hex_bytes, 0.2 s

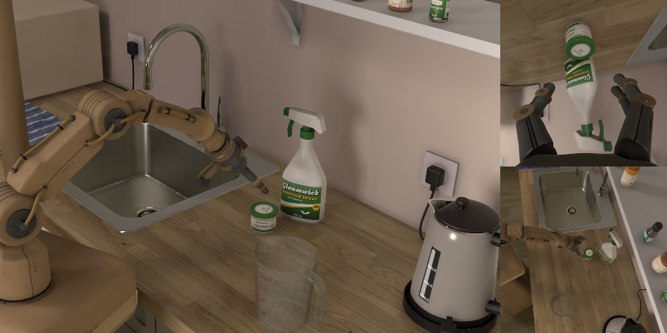R 22 744 1400, 48 76 45, -58 -11 81, 79, tips 0 -48 122, 10 47 123, -10 46 123. Camera 886, 1 45 89, 100 -3 0

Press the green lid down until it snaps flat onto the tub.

done
